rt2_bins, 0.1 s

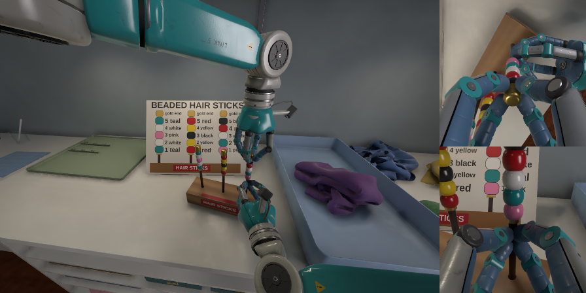R 467 -78 99, 100 8 1, 6 -71 -70, 4, tips 0 -8 121, 9 0 123, 0 9 122, -9 0 122. L 475 -78 196, 0 1 -100, -50 -86 -1, 13, tips 0 13 123, 13 0 123, 0 -13 123, -13 0 123. Base. Head 0 30. Camera 167 0 401, 87 0 -50, 0 -100 0

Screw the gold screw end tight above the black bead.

0 128 128 128 128 128 128 255 128 128 128 128 128 128 128 128 128 128 128 128 128 128 128 128 128 86 255 128 128 128 128 128 128 128 128 128 128 128 128 128 128 128 128 128
